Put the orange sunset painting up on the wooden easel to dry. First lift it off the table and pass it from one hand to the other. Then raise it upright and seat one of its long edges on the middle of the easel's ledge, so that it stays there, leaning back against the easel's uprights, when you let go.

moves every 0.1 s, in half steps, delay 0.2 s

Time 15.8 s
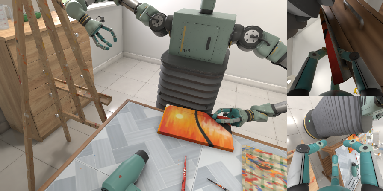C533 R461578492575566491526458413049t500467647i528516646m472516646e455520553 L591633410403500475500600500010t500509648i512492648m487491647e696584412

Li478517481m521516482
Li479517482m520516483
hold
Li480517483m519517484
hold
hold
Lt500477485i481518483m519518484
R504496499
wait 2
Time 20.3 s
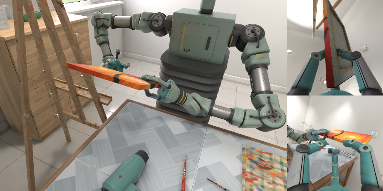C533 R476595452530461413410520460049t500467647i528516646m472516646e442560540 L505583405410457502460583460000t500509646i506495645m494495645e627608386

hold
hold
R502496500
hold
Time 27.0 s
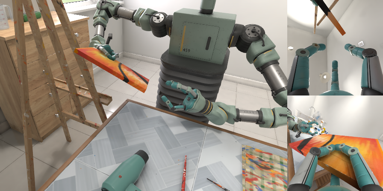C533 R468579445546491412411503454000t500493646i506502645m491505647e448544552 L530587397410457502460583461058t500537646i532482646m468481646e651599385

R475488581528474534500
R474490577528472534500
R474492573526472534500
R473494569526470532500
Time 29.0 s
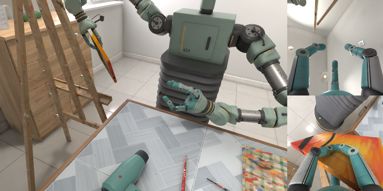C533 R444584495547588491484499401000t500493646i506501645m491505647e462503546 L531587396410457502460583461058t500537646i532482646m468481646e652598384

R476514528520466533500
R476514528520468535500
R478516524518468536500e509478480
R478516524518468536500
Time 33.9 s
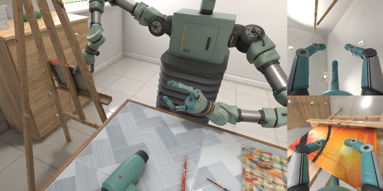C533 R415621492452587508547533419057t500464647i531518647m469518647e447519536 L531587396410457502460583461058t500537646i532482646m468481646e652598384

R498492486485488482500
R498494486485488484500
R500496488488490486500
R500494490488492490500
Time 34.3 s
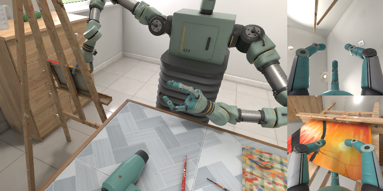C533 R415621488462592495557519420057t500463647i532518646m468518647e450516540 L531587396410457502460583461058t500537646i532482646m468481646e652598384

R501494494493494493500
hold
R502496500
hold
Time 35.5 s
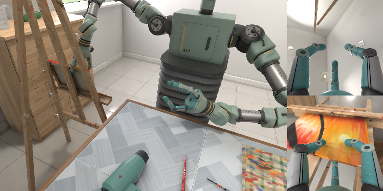C533 R414613486468594488562511422057t500463647i532518646m468518647e453510541 L531587396410457502460583461058t500537646i532482646m468481646e652598384

R521438539
R540446560
R559454575
R580466582
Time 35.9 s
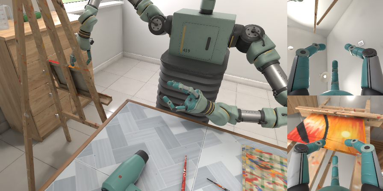C533 R415605489468594488562511422057t500463647i532518646m468518647e459504542 L531587396410457502460583461058t500537646i532482646m468481646e652598384

R592474580e585454551
R591482570e578462542
R578488556e566472534
R553492536e542484521
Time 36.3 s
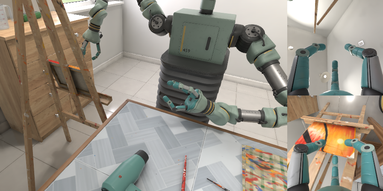C533 R427599502468594487562511422057t500463647i532518646m468518647e472496551 L531587396410457502460583461058t500537646i532482646m468481646e652598384

Re522492509
R511496506
hold
hold
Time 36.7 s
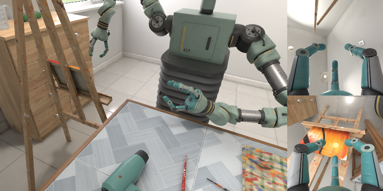C533 R435598507468594488562511422057t500463647i532518646m468518647e480492556 L531587396410457502460583461058t500537646i532482646m468481646e652598384

hold
hold
hold
hold
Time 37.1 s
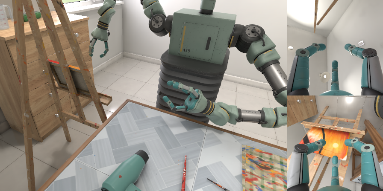C533 R435598507468594488562511422057t500463647i532518646m468518647e481492556 L531587396410457502460583461058t500537646i532482646m468481646e652598384

hold
hold
hold
hold
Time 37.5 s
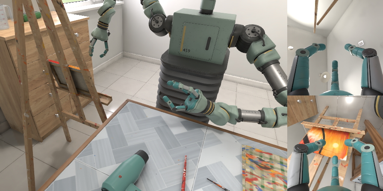C533 R435598507468594488562511422057t500463647i532518646m468518647e481492556 L531587396410457502460583461058t500537646i532482646m468481646e652598384

done
